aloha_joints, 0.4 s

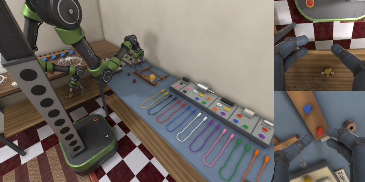R joints -19 15 101 -21 -86 -145, 577 -90 868, -7 3 -100, -94 34 8, 24, tips 0 -21 146, 12 20 146, -12 20 146. L joints -7 -39 104 0 -104 0, 104 219 619, 0 0 -100, -99 12 0, 40, tips 0 29 145, 12 -28 147, -12 -28 146. Torso joints 596. Base. Camera -31 -824 1413, 48 59 -65, 77 -64 0
[-0.117, -0.681, 1.810, -0.001, -1.818, -0.004, 0.32, 0.000, 0.029, 0.145, 0.012, -0.028, 0.147, -0.012, -0.028, 0.146, -0.327, 0.264, 1.755, -0.373, -1.502, -2.538, 0.19, 0.000, -0.021, 0.146, 0.012, 0.020, 0.146, -0.012, 0.020, 0.146, 0.596, 0.000, 0.000, 0.000]

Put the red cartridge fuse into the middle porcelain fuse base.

[-0.117, -0.681, 1.811, -0.001, -1.818, -0.005, 0.32, 0.000, 0.029, 0.145, 0.012, -0.028, 0.147, -0.012, -0.028, 0.146, -0.327, 0.252, 1.713, -0.379, -1.455, -2.510, 0.09, 0.000, -0.014, 0.146, 0.012, 0.013, 0.146, -0.012, 0.014, 0.146, 0.596, 0.000, 0.000, 0.000]
